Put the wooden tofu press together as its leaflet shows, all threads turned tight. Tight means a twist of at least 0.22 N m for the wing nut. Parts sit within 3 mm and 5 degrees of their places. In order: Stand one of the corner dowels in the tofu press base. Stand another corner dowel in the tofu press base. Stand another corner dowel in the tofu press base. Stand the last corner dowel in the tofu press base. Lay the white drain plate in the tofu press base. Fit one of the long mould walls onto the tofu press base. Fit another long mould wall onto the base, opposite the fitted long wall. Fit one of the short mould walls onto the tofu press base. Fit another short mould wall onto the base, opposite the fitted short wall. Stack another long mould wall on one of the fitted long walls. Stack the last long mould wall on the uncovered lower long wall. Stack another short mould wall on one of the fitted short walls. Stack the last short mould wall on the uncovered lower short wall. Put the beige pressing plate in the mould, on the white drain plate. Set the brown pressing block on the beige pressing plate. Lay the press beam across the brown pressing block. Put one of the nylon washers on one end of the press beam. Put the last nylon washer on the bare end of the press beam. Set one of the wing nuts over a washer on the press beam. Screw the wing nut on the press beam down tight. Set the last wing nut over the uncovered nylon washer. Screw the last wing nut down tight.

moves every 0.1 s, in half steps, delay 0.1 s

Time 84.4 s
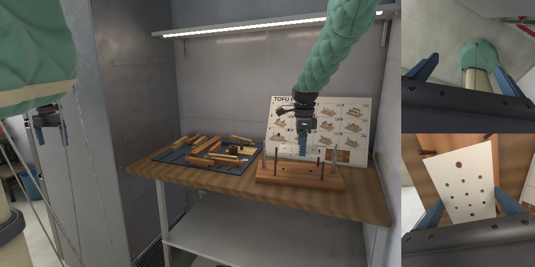C516 R593587480500600500530500595097e576456379 L348575500500600500597500475110e223504489

R499540498
R498540497
R496540498
R496542498
R499538498
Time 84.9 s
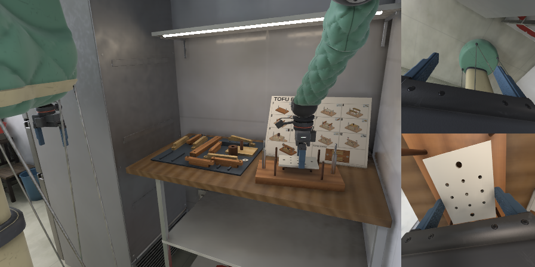C516 R593599480500600500529500596097e575462383 L348575500500600500597500475110e223504489

R497522500
hold
hold
hold
hold
hold
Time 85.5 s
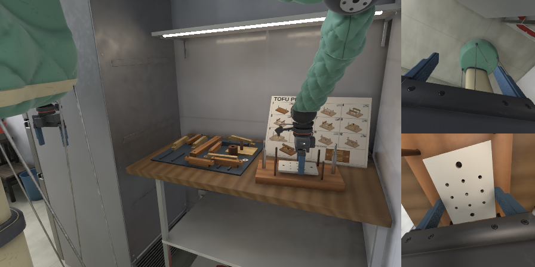C516 R593603480500600500529500596097e575465385 L348575500500600500597500475110e223504489

R497494500
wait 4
R499496498500502500500
R499500498
R496502498
R496504498
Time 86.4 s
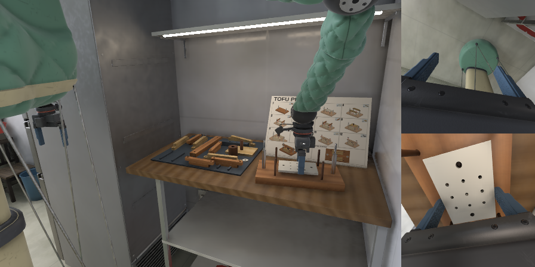C516 R593604480500600500530500595097e575465385 L348575500500600500597500475110e223504489

R497506500
R499506498
R497504500
R497502500
hold
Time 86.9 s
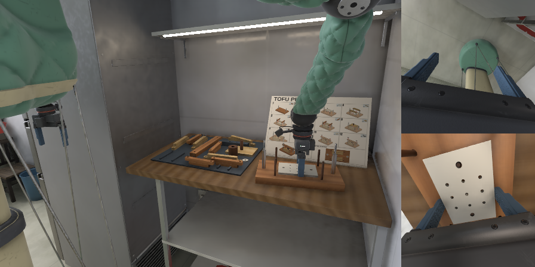C516 R593606480500600500530500595098e575467386 L348575500500600500597500475110e223504489

hold
R499498498500500500510
hold
hold
hold
R496480498
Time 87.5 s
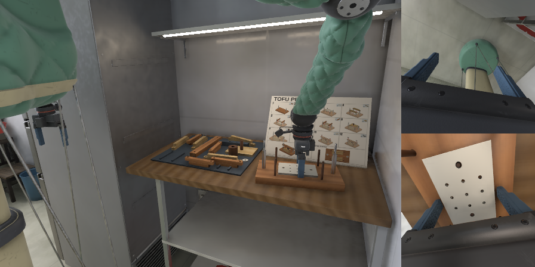C516 R593606480500600500530500595107e575467386 L348575500500600500597500475110e223504489

R496450498
R499424498
R499410498
R493406500
R488404504
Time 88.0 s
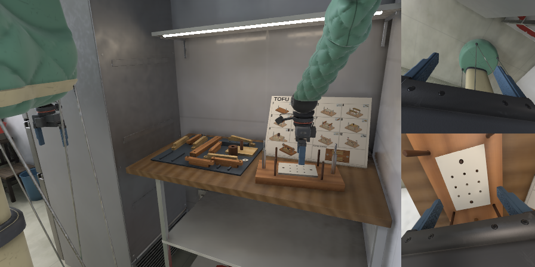C516 R593591480500600500530500595107e576459382 L347575500500600500597500475110e223504489

R471416517500502500500
R444438533
R421458548500504500500
R408480555500504500500
R403494557498504501500
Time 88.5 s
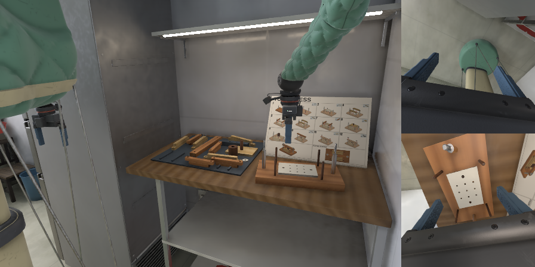C516 R580574488501600500532499595107e576453379 L347575500500600500597500475110e223504489

R401496558498504501500
R403496557500506500500e499544554
R403496557
R401496558501504502500
R399496559501506502500
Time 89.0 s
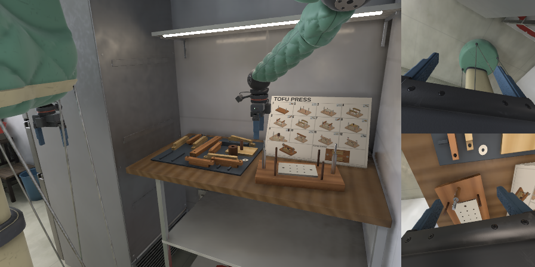C516 R555574504500600500536500593107e576463390 L348575500500600500597500475110e223504490

R403498557500506500500
R405502557500504500500
R416516549500504500500
R430534541
R455552524
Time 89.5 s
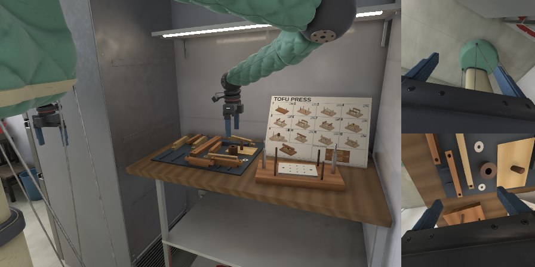C516 R531577518500600500540500592107e573477405 L347575500500600500597500475110e223504489

R477562510e484540535
R493562500e487532525
R497558500e486530521
R498544497
R499518498502502499500
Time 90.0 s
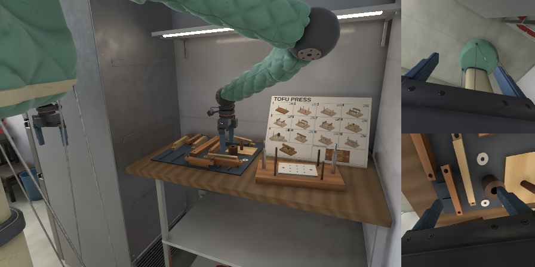C516 R527594521500600500540500592107e568487413 L348575500500600500597500475110e223504489

hold
hold
R499496498500500500460
R497496500500500500460
R497496500500500500460
R499496498500500500460
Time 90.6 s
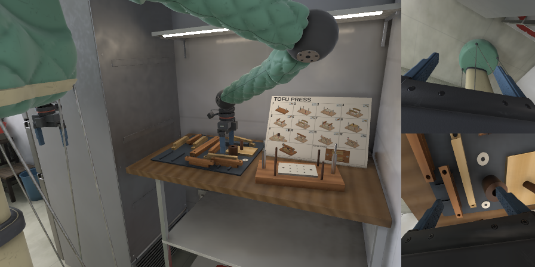C516 R527595521500600500541500591082e568488413 L347575500500600500597500475110e223504489

R499498498500500500460
R499498498500500500462
hold
hold
R497498500
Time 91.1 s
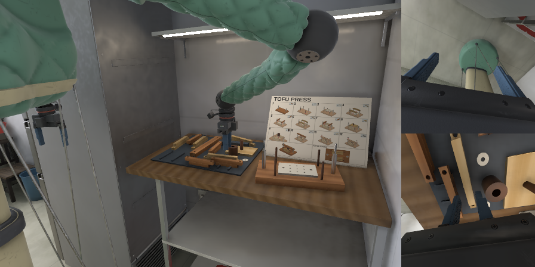C516 R527595521500600500541500591029e568488413 L348575500500600500597500475110e223504489

R496512501
R491528502
R493538500
R496540501
R497540500
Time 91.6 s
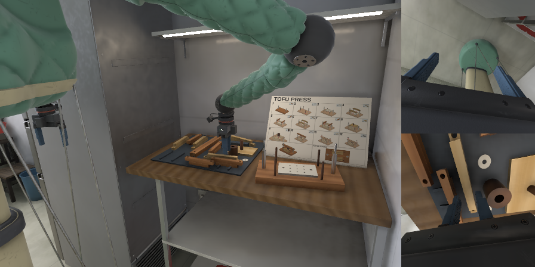C516 R526600521500600500541500591029e567491415 L347575500500600500597500475110e223504489

R499536498
R499520498
hold
hold
hold
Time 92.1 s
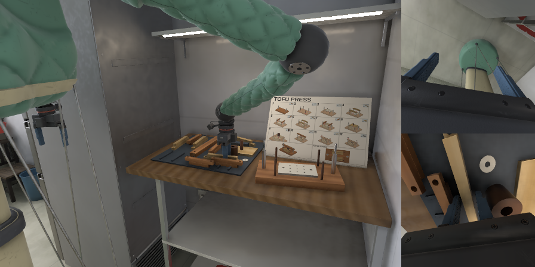C516 R526608522500600500541500591029e565495416 L348575500500600500597500475110e223504489

R499498498502500499470
hold
R498496497500500500500
hold
hold
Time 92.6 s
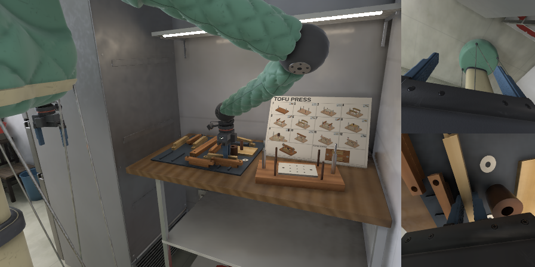C516 R526608521500600500541500591017e565495416 L347575500500600500597500475110e223504489

hold
R497482500
R497456500
R500432500
R503418498
R514416492
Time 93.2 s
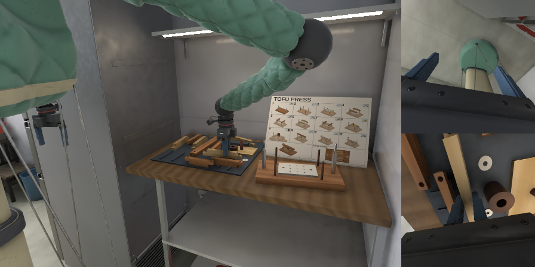C516 R526601522500600500541500591017e567491414 L348575500500600500597500475110e223504489

R533422484500498500500
R557440476500496500500
R581462468500496500500
R589484462498496501500e514460466
R595494460500496500500
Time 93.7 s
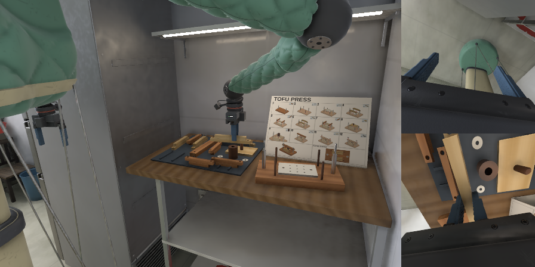C516 R538584517500600500539500592017e572479405 L347575500500600500597500475110e223504489

R595494463500496500500
R596494462500496500500
R595494463500496500500
R596494462500496497500
R596494462500496497500
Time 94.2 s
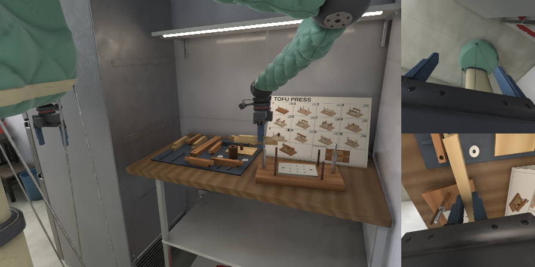C516 R564583507499600500535500594017e575470395 L348575500500600500597500475110e223504489

R595494460500494500500
R594494461
R595494463502496499500
R584498466500496497500
R569504472
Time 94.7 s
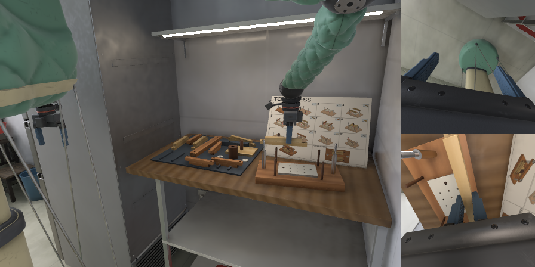C516 R590583497500600500531500595017e575464388 L348575500500600500597500475110e223504489

R539506482500498500500
R517502492
hold
hold
R498494497
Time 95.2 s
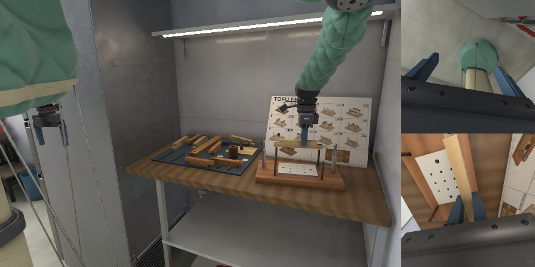C516 R600585494500600500530500595017e575464388 L348575500500600500597500475110e223504489

hold
hold
R496498498
R496500498
R496500498
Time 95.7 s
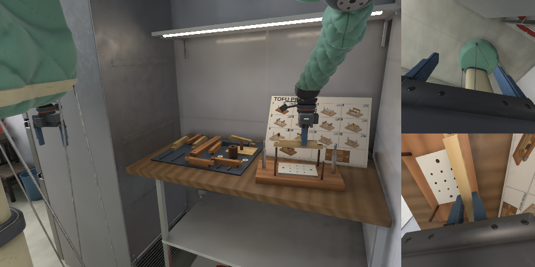C516 R600585493500600500530500595017e575463387 L348575500500600500597500475110e223504489

R498500497
R498504497
R499506498
R497502500
hold
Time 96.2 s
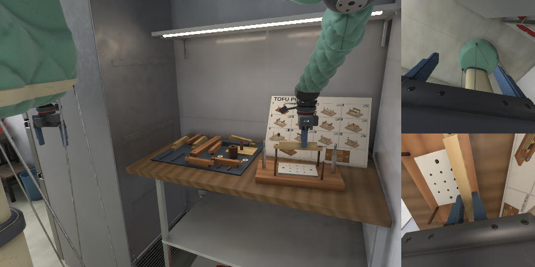C516 R600587493500600500530500595017e575465388 L348575500500600500597500475110e223504489

hold
hold
R499514498e499514518
R499534498e498522527
R497542500e496530528
R499542498e495532526
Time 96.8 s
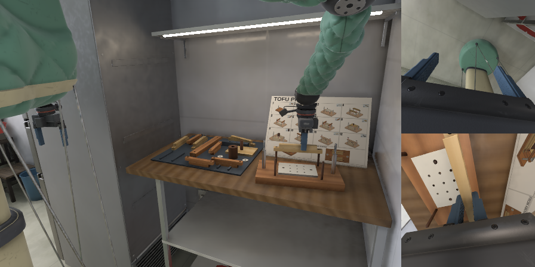C516 R600590493500600500530500595017e575466390 L347575500500600500597500475110e223504489

R496542498e494534525
R497540500e493536523
R499530498
R496520498
R499506498
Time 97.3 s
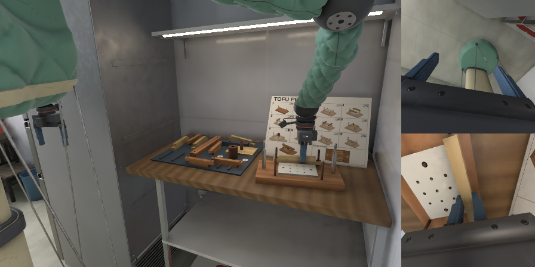C516 R600602493500600500530500595017e574472394 L348575500500600500597500475110e223504489

R499500498499502498500
hold
hold
R497498500502500499513
hold
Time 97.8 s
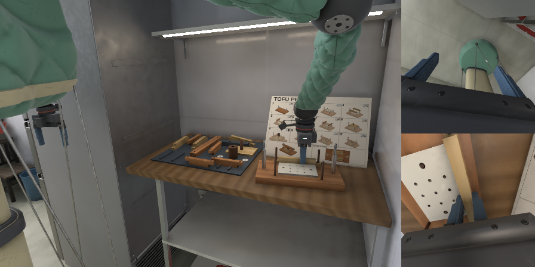C516 R600603493500600500530500595017e574473394 L347575500500600500597500475110e223504489

R499496498500500500500
hold
R499490498
R496466498
R494440502
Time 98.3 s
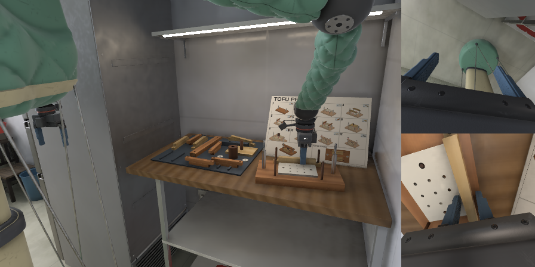C516 R600603493500600500530500595030e574473394 L348575500500600500597500475110e223504489

R481432522500504500500
R463442544500510500500
R447468568500514500500
R437492586500518500500
R432508589500518500500
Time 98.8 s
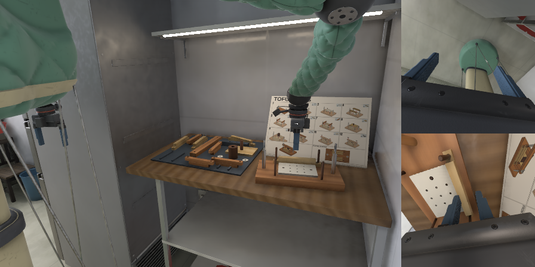C516 R594590502500600500536500593030e575470395 L347575499500600500597500475110e223504489

R434508591500518500500
R434508588500518500500e481548580
R431508588500518500500
R431506591502518499500
R435506590502518499500
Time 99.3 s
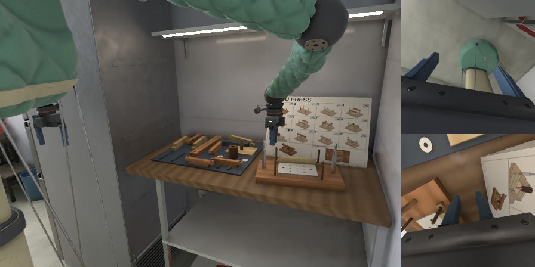C516 R577593526500600500551500586030e570482412 L348575500500600500597500475110e223504489

R441506591500518500500
R443508597500518500500
R453508599502518499500
R459508602502518499500e450536606
R469506607500518500500
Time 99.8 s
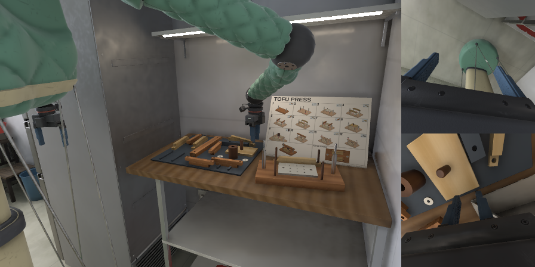C516 R562596551500600500565500576030e562493433 L348575500500600500597500475110e223504489

R478504603500518500500
R481508590502516499500
R488510570500512497500
R494504538
R497498510502502499500
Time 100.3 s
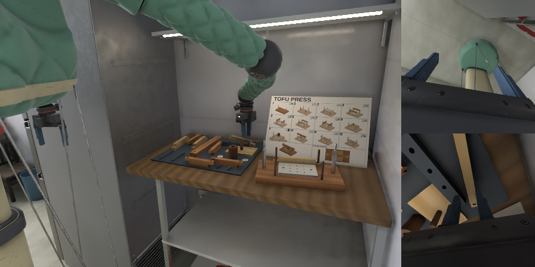C516 R556600577500600500575501566030e549500457 L347575500500600500597500475110e223504489

hold
hold
hold
hold
R497500500
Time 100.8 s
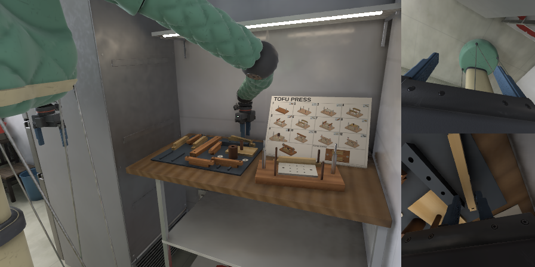C516 R556600578500600500576500565030e548500459 L347575499500600500597500475110e223504489

R499500498
hold
hold
hold
R499496498
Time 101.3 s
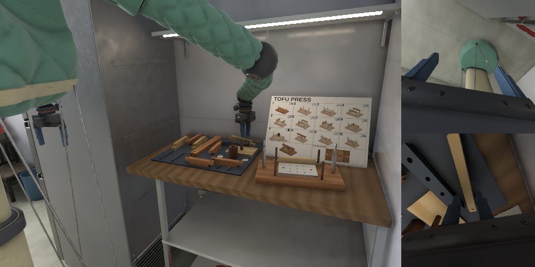C516 R556600578500600500576500565030e547500459 L347575500500600500597500475110e223504489

R499504498
R497520500
R497532500
R499534498
R500522497
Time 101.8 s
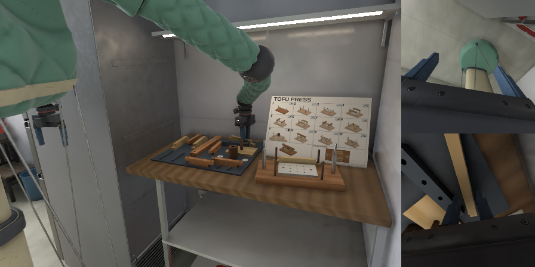C516 R556607578500600500576500565030e545503461 L347575500500600500597500475110e223504489

R499508498
R499498498
hold
hold
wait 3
R499494498
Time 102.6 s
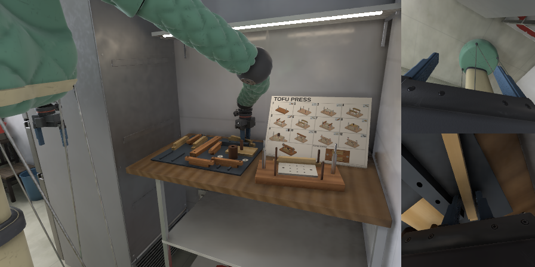C516 R556608578500600500576500565030e544504461 L347575500500600500597500475110e223504489

hold
hold
hold
R499496498500500500470
hold
hold
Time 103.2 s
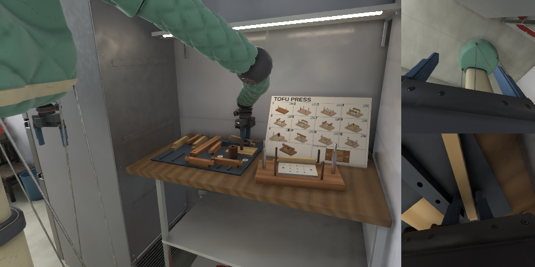C516 R556608578500600500576500565025e544504461 L347575500500600500597500475110e223504489

hold
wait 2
R498482497
R498454497e508482507
R500428493e520470497
R501416482500498500500e529466485
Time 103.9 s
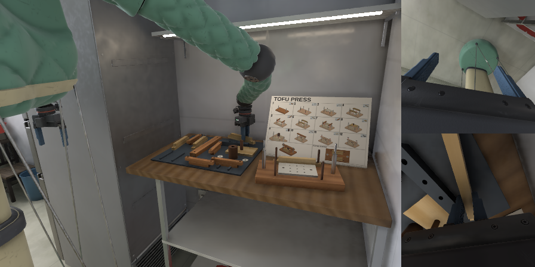C516 R556600578501600500576499565017e548500459 L347575500500600500597500475110e223504489

R501420459498494501500
R502436430498490501500
R504454406500488503500
R505468395501488502500
R509474393500488500500
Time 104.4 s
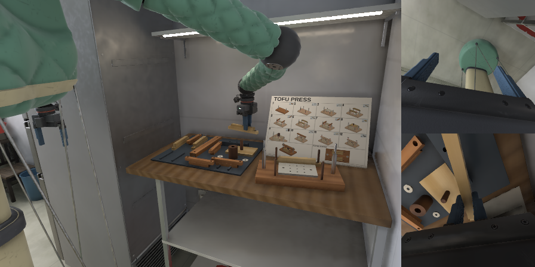C516 R557586563500600500571499570017e559492444 L347575500500600500597500475110e223504489

R513476392498486501500e536466419
R519478393498486501500e535460420
R524476393498486501500
R527476394498486501500
R532474397498484501500
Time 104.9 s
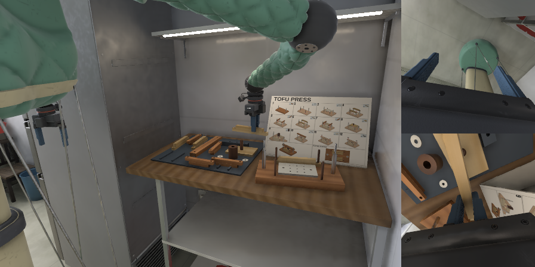C516 R562580535500600500562500579017e570482419 L348575500500600500597500475110e223504489

R539476397500484500500
R542476397500486500500
R542474400500486500500
R541474406500486500500
R543474402500486500500
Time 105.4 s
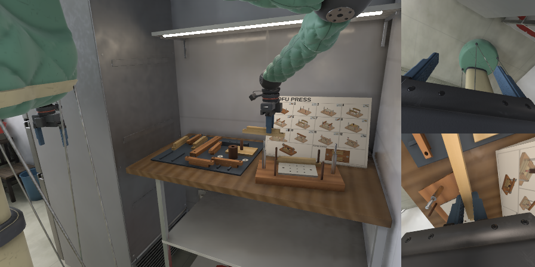C516 R574574506501600500549499587017e576464392 L348575500500600500597500475110e223504489

R543474402498486501500
R543474402498486501500
R540476404500486500500
R542476403500486500500
R543476402500486500500
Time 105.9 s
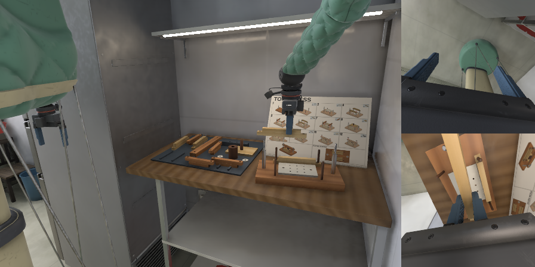C516 R584569483500600500539500592017e576450377 L348575500500600500597500475110e223504489

R539488412500488500500
R530510427500490500500
R521528449500492500500
R511538472
R503542490
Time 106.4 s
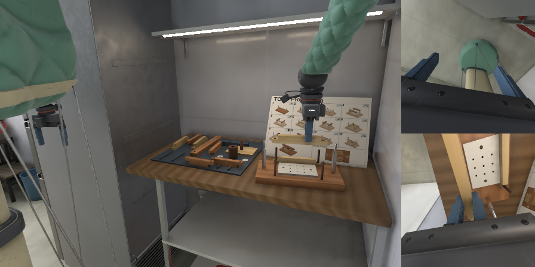C516 R593572465500600500530500595017e574438366 L347575500500600500597500475110e223504489

R498542497
R498540497
R498538497
R496528498
R497512500
